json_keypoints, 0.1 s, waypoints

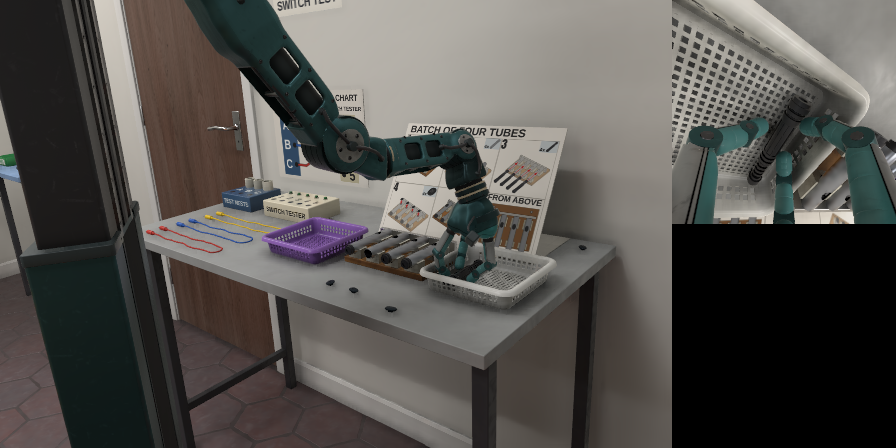R 506 153 27, -15 22 -96, -55 79 27, 39, tips 0 -28 152, 24 14 152, -24 14 152. Base. Camera 90 -818 458, 17 94 -29, 98 -20 -8
{"arm": {"points": [524.5, 126.6, 142.4, 522.5, 129.8, 18.9, 490.1, 176.3, 34.7], "thumb": [0.0, -27.8, 152.2], "index": [23.9, 13.8, 152.3], "middle": [-24.1, 13.9, 152.1]}, "base": [0.0, 0.0, 0.000]}

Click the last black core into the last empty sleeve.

{"arm": {"points": [518.0, 134.6, 141.2, 521.6, 129.9, 17.8, 488.6, 177.4, 29.1], "index": [24.2, 13.6, 152.3], "middle": [-24.3, 13.7, 152.1]}, "base": [-0.8, 0.0, 0.000]}
